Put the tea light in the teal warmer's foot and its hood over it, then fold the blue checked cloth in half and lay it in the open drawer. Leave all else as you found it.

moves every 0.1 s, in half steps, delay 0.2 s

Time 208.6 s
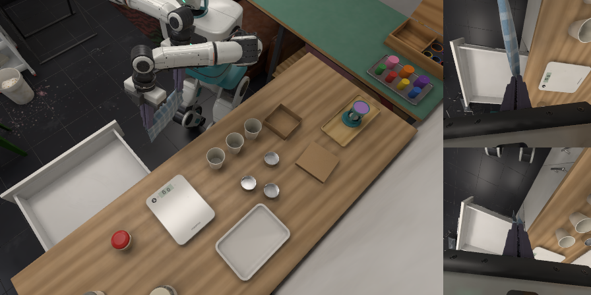C563 R455712412486597478584500446003e409653476 L429712371486597478584500446002e515656405

B568499474
B566499474
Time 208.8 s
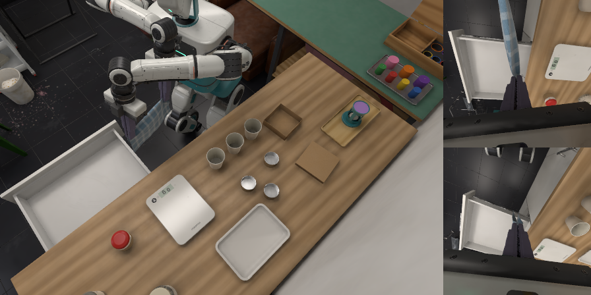C563 R446712403486597479582500443003e399653466 L419712364486597478582500443002e502656392

B563498475
B560498477
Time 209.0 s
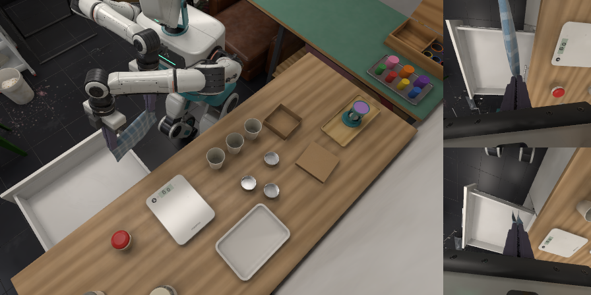C563 R434712392485597479580500440003e389653457 L405712354485597479580500440002e489656379

B555499479
B548500482
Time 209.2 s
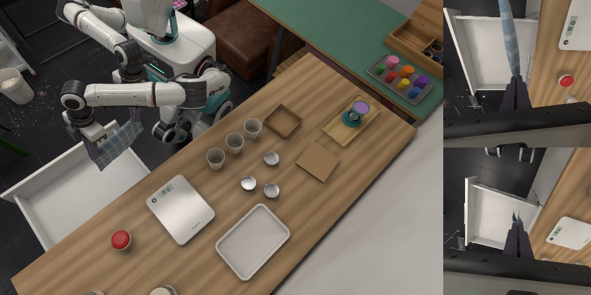C563 R422712383484597480578500437003e380653450 L392712346484597480578500437002e477656368

L503500500 B541500484
B534499487
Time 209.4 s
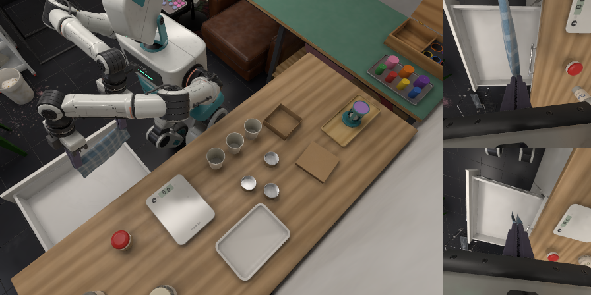C563 R410712374483597481575500434003e372653444 L379713338484597480576500435002e467656359

R501500501 B526499490
L501498501 B517500493
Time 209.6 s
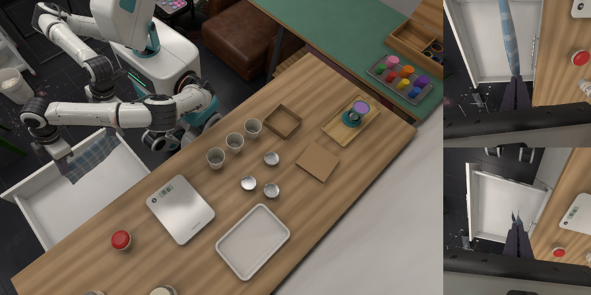C563 R404712370483597481574500433003e366653439 L372713334483597481574500433002e460656352

B508500497
hold
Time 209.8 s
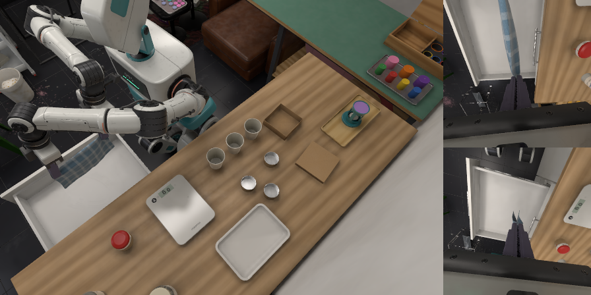C563 R401713368483597481574500432003e363653437 L369713333483597481574499433002e455656349

hold
hold
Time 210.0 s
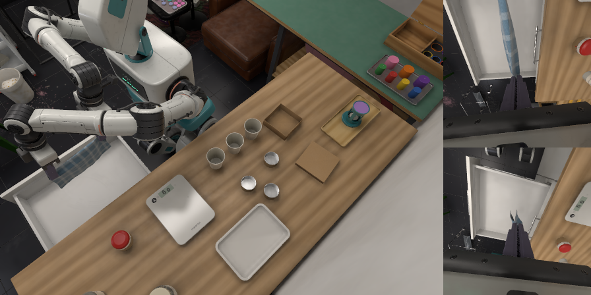C563 R401712368483597481574500432003e363653437 L369712333483597481574500433002e455656349

hold
hold
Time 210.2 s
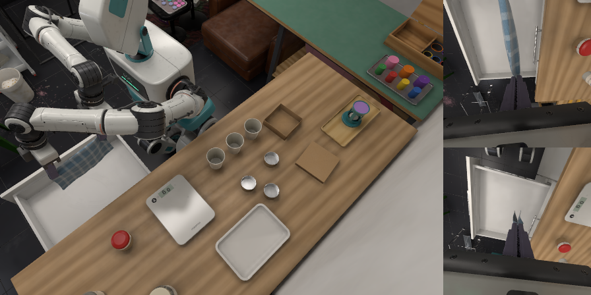C563 R401712368483597481574500432003e363653437 L369712333483597481574500433002e455656349

hold
hold
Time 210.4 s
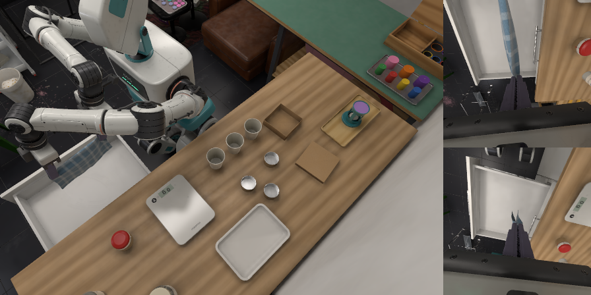C563 R401712368483597481574500432003e363653437 L369712333483597481574500433002e455656349

hold
hold
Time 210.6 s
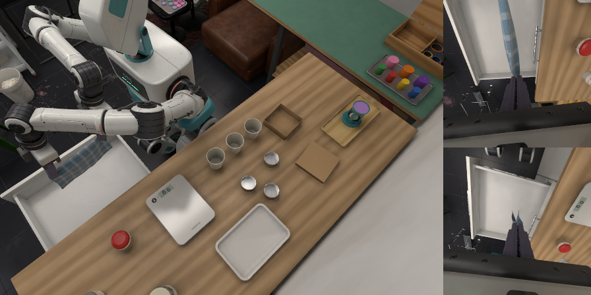C563 R401712368483597481574500432003e363653437 L369712333483597481574500433002e455656349

hold
hold
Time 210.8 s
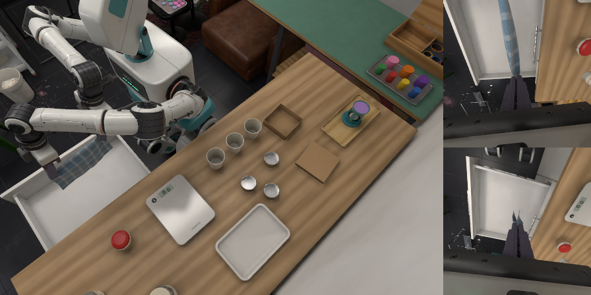C563 R401712368483597481574500432003e363653437 L369712333483597481574500433002e455656349

R497534497500502500500 L496534498500502500500
R496570493500504500500 L490568498500504500500
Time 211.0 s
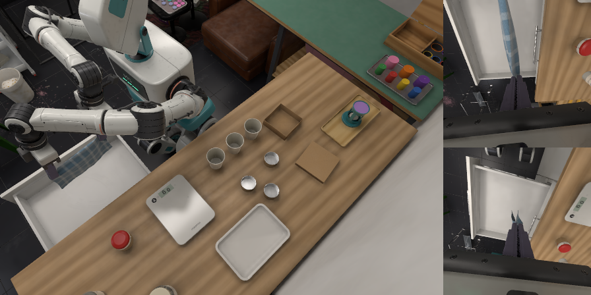C563 R401712368483597481574500432003e363653437 L369712333483597481574500433002e455656349

R493592490500506500500 L486594497500506500500
R493600490500506500500 L486600497500506500500e490530480
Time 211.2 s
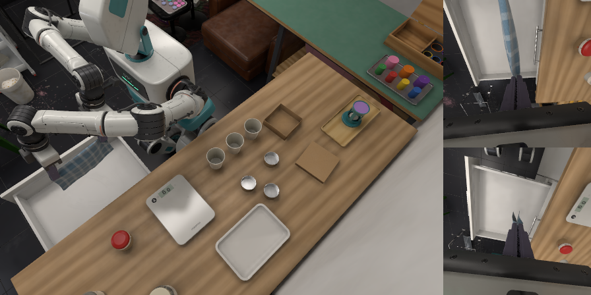C563 R401720367482597481573500431003e362655435 L368720333483597481573499432002e455659347

R493604490500506500500 L486604497500506500500e485532481
R493604490500506500500 L486604497500508500500e482536481
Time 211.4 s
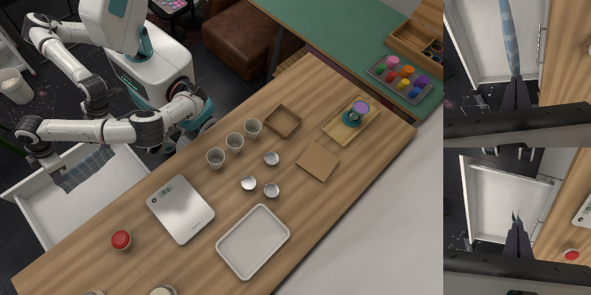C563 R400731366482597482571500430003e360659433 L367731332483597481571499430002e453662345

R495604491500506500500 L486606497501506501500e482540481
R493604493499506499500 L489606497500506503500e479542484
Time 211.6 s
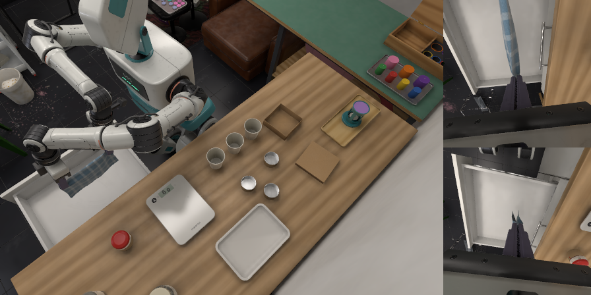C563 R399742365481597482569500428003e360663429 L365742332482597482569499428002e451666343

R495604494 L492604497
R494604497e505540473 L493604495
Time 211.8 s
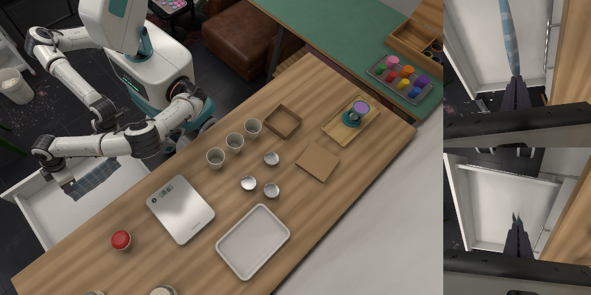C563 R398754364481597483568500426003e360667426 L364754331481597482568500427002e449671341

R496604496 L494604497500500500500
R496604496500500500500 L494604497
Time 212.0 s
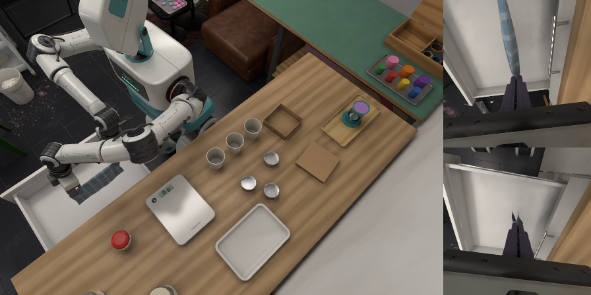C563 R398766364481597483567500426003e360672423 L363766331481597482568500426002e447676339

R496604498e500566470 L494606497e478568485
R494604500e484590474 L496604498
